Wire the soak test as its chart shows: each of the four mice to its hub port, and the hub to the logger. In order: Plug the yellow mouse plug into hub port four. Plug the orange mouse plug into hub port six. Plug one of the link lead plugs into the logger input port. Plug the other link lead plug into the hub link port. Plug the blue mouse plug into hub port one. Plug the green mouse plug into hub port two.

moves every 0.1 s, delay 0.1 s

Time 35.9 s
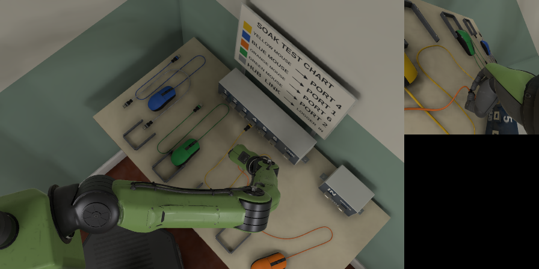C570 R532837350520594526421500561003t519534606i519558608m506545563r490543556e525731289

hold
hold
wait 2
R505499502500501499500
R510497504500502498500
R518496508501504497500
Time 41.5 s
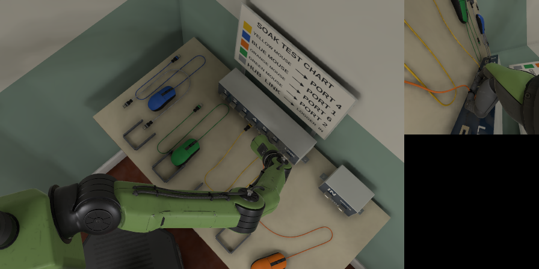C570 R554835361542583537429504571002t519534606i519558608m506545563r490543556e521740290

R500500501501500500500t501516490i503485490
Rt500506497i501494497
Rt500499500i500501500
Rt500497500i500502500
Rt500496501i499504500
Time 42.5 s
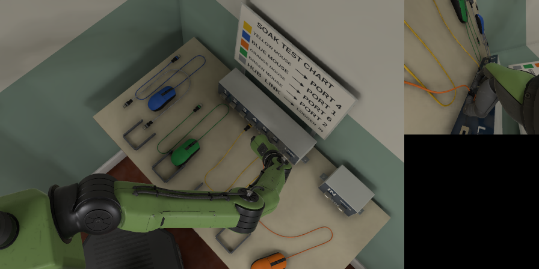C570 R554835362542583538429504571014t518526607i518566608m506544567r490541559e521741290

R500497499499500500500m500500505
R499495499498500501500
R499494499498499502500
R499495499497499503500r500500501
R499495499497499503500
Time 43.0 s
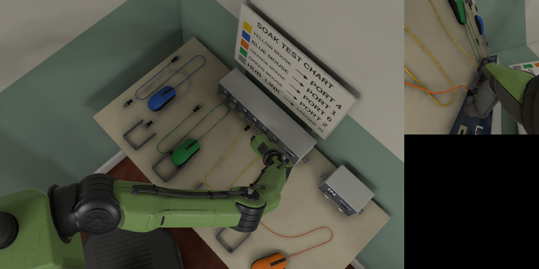C570 R554833361541584536429504570013t517527606i518567608m506543574r490540565e522738290

R498495499498499503500
R498494498498499503500
R497494497497499503500
R496494497497499503500
R496494496496499504500
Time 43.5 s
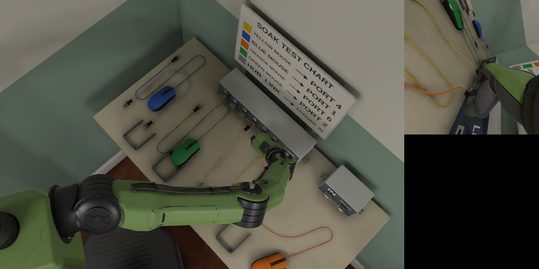C570 R553831360535588533427504569013t517527606i518567608m506543574r490540566e524734292

R495493496496499505500
R495492495495499506500
R495493495496499505500
R496494497496499503500
R497497498498500502500
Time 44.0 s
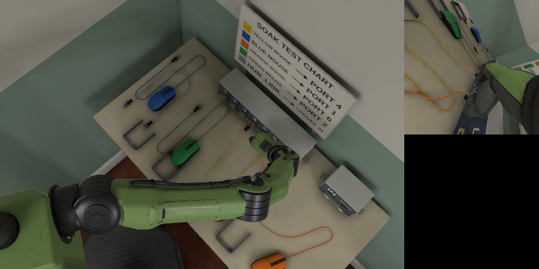C570 R550828358527593527426502567013t517527606i518567608m506543574r490540566e525729295

R498499499499500501500
hold
hold
R500499500
R500495500e500496500
R500488500e500488500
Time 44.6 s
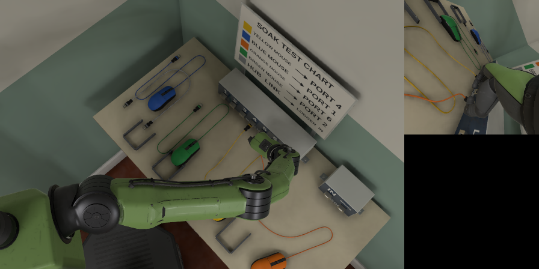C570 R549827357525594525425502567013t517527606i518567608m506543574r490540566e525728295

R499479500e500480501
R499473500e500475502
R499471499e500474502
R499472499e500475502
R499474499e500476501
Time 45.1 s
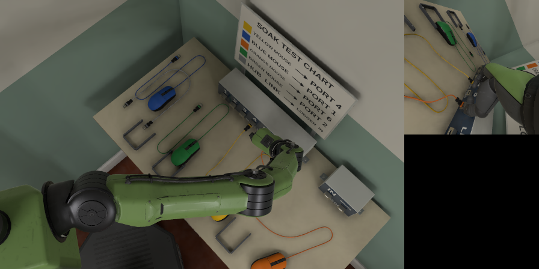C570 R550817358525594524425502566013t517527606i518567608m506543574r490540566e525718296

R499475499e500477500
R499480498e500480497
R499488498e500487497
R499496499
hold
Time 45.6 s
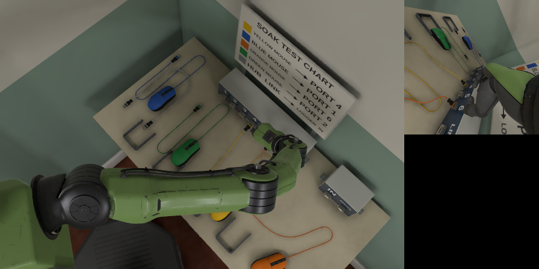C570 R549806357525594525426503567013t517527606i518567608m506543574r490540566e525707295

hold
hold
hold
B505500499
B517500496
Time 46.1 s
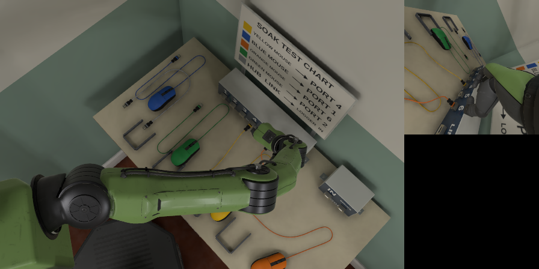C570 R550806357525594525426502567013t517527606i518567608m506543574r490540566e525707295

R499500502 B533500490
B547499481
B555498477
B556498477
R501500499 B549498480
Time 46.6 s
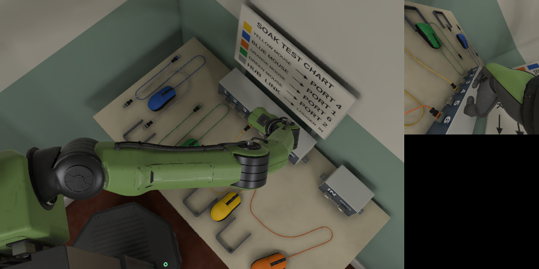C570 R546806373526594524426503567013t517527606i518567608m506543574r490540566e521707311

R501499497 B537498484
B520498489
R500499497
hold
hold
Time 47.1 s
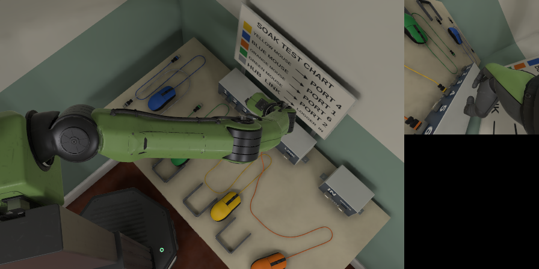C570 R546806383527594523429503571013t517527606i518567608m506543574r490540566e518707321

hold
hold
hold
hold
hold
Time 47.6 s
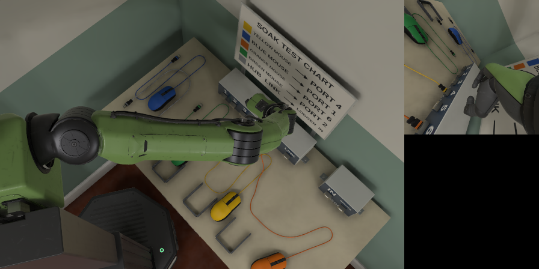C570 R546806383527594523429503570013t517527606i518567608m506543574r490540566e518707321

hold
hold
R496504501500502500500 B500500500
R492509501500505500500
R486515501500509500500
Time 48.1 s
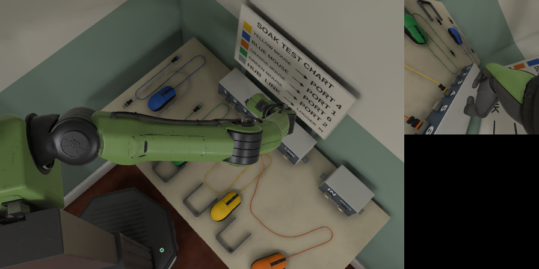C570 R545807383527594523430503571013t517527606i518567608m506543574r490540566e518707321

R480520501499512499500
R474524501499515499500
R471524502499518499500
R472520503499520499500
R474516503499521499500
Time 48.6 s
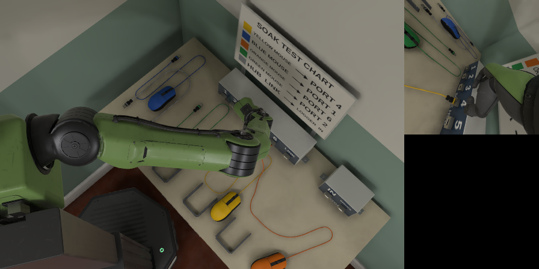C570 R535817383532593515448504585013t517527606i518567608m506543574r490540566e516713316

R478512503500522498500
R482509503500521498500
R485506503500521498500
R487504503500521498500
R489503502500521498500
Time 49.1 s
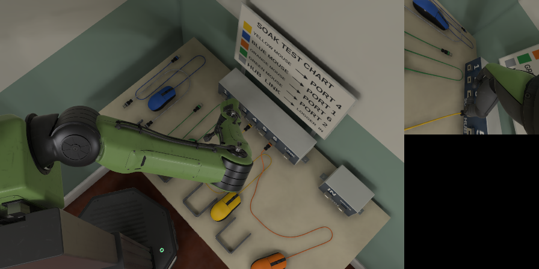C570 R524823384538593501483506598013t517527606i518567608m506543574r490540566e512722311

R491502501500521499500
R492501500500521499500
R492501500500522499500
R492501499500522499500
R492500499500521499500
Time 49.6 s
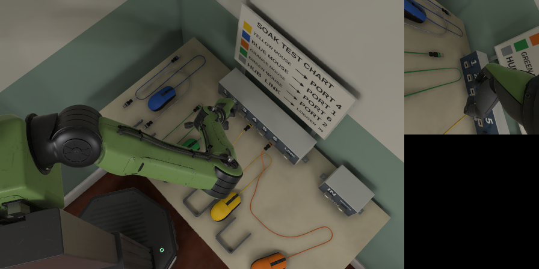C570 R519824384537592486522506597013t517527606i518567608m506543574r490540566e506732309

R492500498499521499500
R492501498499521500500
R491501498499521500500
R490501498499521500500
R488502497499521500500
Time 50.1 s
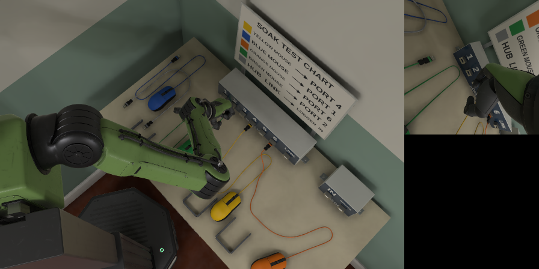C570 R515825382530591472557506582013t517527606i518567608m506543574r490540566e499742311

R488503497499521501500
R486503497499521501500
R484503497499522501500
R483503497498521501500
R481503498498521501500
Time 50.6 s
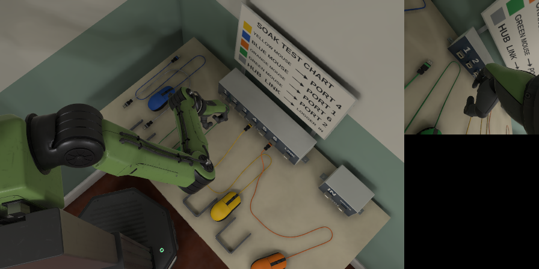C570 R507826380516591462583509555013t517527606i518567608m506543574r490540566e490751316

R479504499498521501500
R477505499498521501500
R475505500497521501500
R472505501497521501500
R470505502497521501500
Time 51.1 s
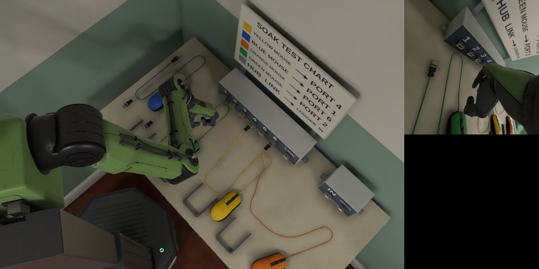C570 R495829379498590456597512520013t517527606i518567608m506543574r490540566e480758325

R468506502496521500500
R465506503496521500500
R462506503496521500500
R458506504496521499500
R458506504495519498500
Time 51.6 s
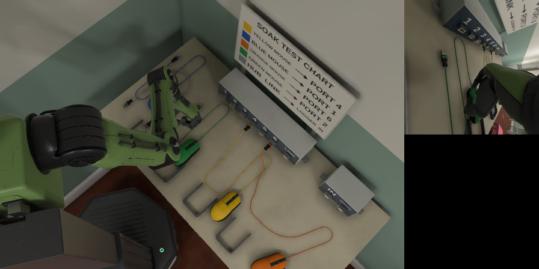C570 R477832380481587455598512481013t517527606i518567608m506543574r490540566e466763336

R471505503496513499500
R488503502
R498501501500501500500
R500500500
hold
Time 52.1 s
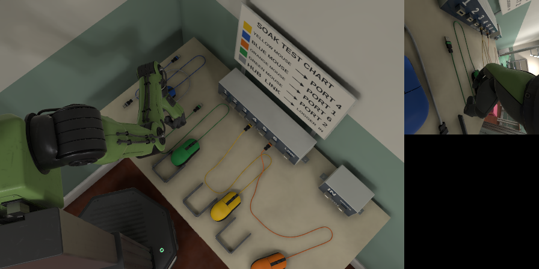C570 R465833381473585455592509462013t517527606i518567608m506543574r490540566e457764343

hold
R496503502500502500500
R491506504499505499500
R484509507498508499500
R480510509497510498500
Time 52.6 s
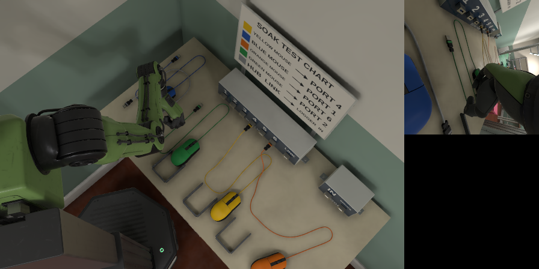C570 R464835382472585455591508460013t517527606i518567608m506543574r490540566e456764345

R477510508497510498500
R477508507497509498500
R479507505498507498500
R482506505498506498500
R486505503498505499500
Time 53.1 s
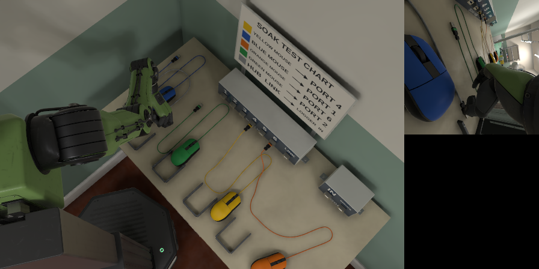C570 R452839386468584456584503445013t517527606i518567608m506543574r490540566e446761357

R488504503498504499500
R492504502
R494504502500502500500
R496504500
R497504500500501500500
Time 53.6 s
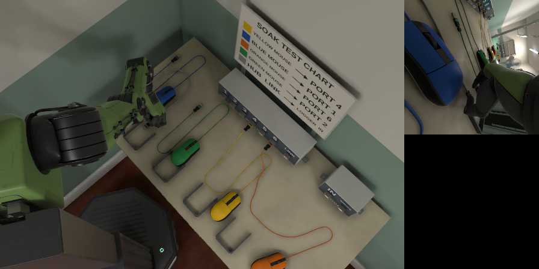C570 R447842387467583456580500440013t517527606i518567608m506543574r490540566e441757364

R499504500
R500503501
R500503500
R500503499500500500500
R500503499
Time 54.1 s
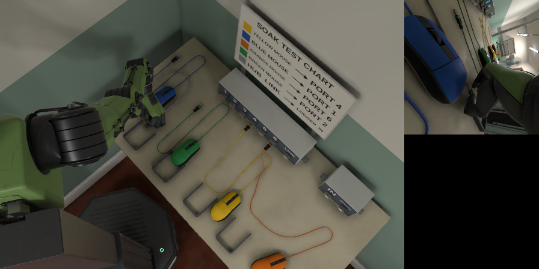C570 R446844387466583456579500439013t517527606i518567608m506543574r490540566e440755368

R500502500500500501500
R500502500
hold
R500502500500500500500t500500501
Rt500505500i500496501
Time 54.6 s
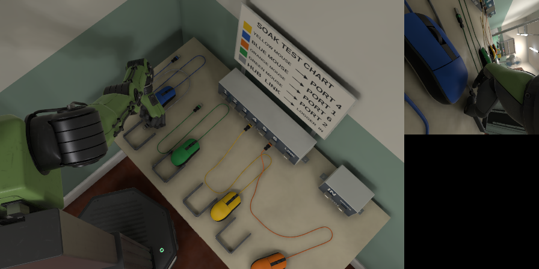C570 R446844387465583456579501439013t517527606i517567607m506543574r490540566e440753369

hold
Rt501504500
Rt501502500i501496500
Ri500495500
Rt500499500
Rt500496500
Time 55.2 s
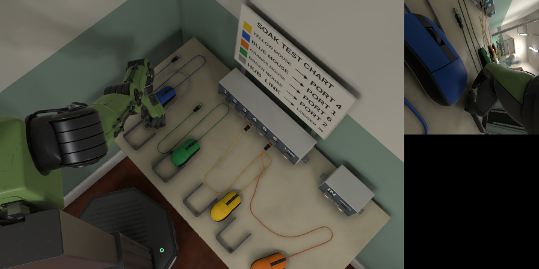C570 R447844386465583456579500439007t517532606i518565607m506543574r490540566e440753370

Ri501495500
hold
Rt500501500i500499500
Rt501510497i502492496m500500499r500501498
Rt502518493i503484492m500500497r500500497
R498502501t502521489i504479488
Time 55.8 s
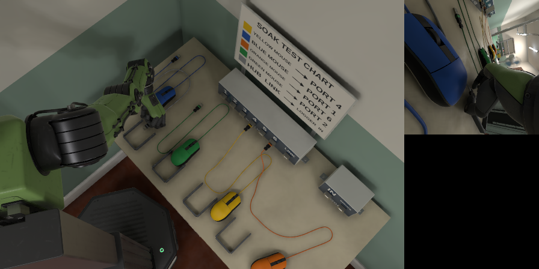C570 R447844386465583456579500439008t518531606i518564607m506543574r490540566e440753370

Ri503483491m500500497r500500497
Rt503518490m500500497r500500497
Rt503518489i503482490m500500497
Rt503519488i503481489m500500497r500500497
hold
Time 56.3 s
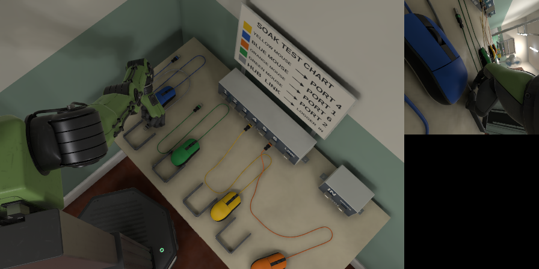C570 R446844387465583456579500439001t518536606i519560606m506543569r490540561e440753370

Ri504480488m500500497r500501497
hold
R499501499t503519487m500500497r500501498
R499500500
R499499500
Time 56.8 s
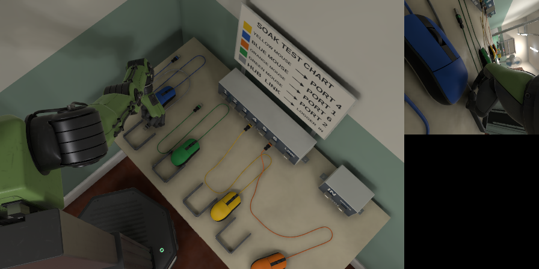C570 R446844387465583456579501439001t517536606i518560607m506543565r490541557e440753369

R499498500m500501499r500501499
R499497499
R500497499500500499500t502516489i503484491m500501499r500501499
R500497499t502512492i503488494m500501498r500501499
R501497499t501508494i501491495r500501499
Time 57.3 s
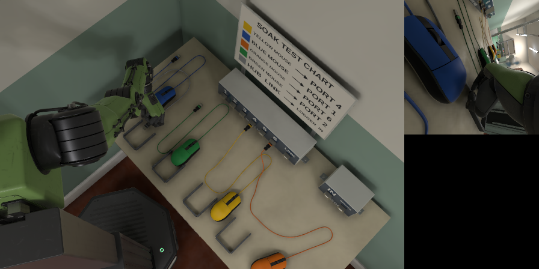C570 R446843387466583456579500439002t518535606i518559607m506544563r490542556e440755367

R501496500m500501499
R501496499500499500500
R502496498
R502495498i501492496m500500501r500500501
R503495499500500499500
